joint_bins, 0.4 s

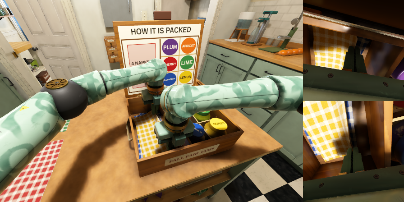R joints 110 26 -98 117 123 -100 105, 424 -68 55, 1 0 -100, 27 -96 0, 2. L joints 105 -2 -95 51 127 -105 103, 606 -14 54, 1 1 -100, 28 -96 0, 2. Torso joints 230. Base. Head 0 38. Camera 201 0 436, 79 0 -62, 0 -100 0

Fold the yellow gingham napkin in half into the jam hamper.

125 131 127 128 124 129 125 0 125 124 128 121 125 130 125 0 128 128 128 128 128 128
